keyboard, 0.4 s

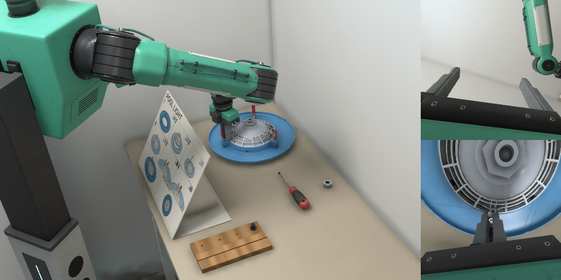R -62 1153 1646, 1 100 0, 63 -1 -78, 8. L -298 796 1609, 95 -27 14, 27 96 2, 110. Base. Camera 1202, -6 58 81, 99 10 0

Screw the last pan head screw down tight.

R> d1 s3 e39 x3
